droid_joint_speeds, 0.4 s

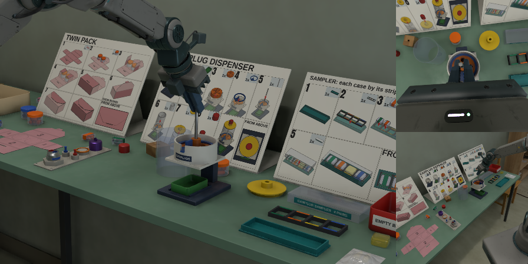R joints 47 47 62 98 130 -31 7, 689 -5 219, 49 22 -84, 42 -91 0, 7. Torso joints 520. Camera -6 -1369 623, 44 85 -29, 89 -45 3

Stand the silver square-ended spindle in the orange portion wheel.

[0.00, 0.01, 0.01, -0.01, 0.01, -0.02, -0.01, 0.57, 0.000]
